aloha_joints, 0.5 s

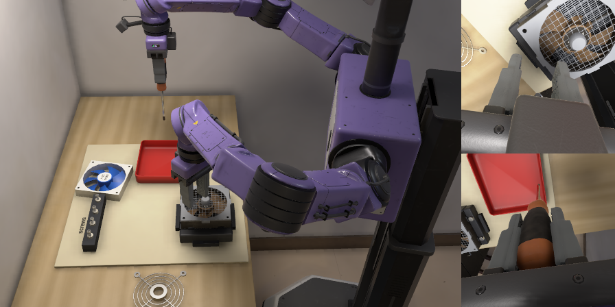R joints 115 16 82 59 -23 -128 -105, 586 -96 265, -1 1 -100, 24 -97 -1, 30. L joints 141 50 47 122 -38 -90 52, 417 201 138, 0 1 -100, -51 -86 -1, 37. Torso joints 712. Camera 187 992 948, 14 -76 -64, -98 -20 2
[2.462, 0.874, 0.812, 2.129, -0.660, -1.565, 0.906, 0.39, 2.007, 0.284, 1.435, 1.027, -0.401, -2.226, -1.835, 0.32, 0.712]

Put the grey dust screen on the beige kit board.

[2.424, 0.730, 0.887, 2.127, -0.629, -1.480, 0.986, 0.39, 2.008, 0.283, 1.435, 1.026, -0.399, -2.228, -1.835, 0.22, 0.711]
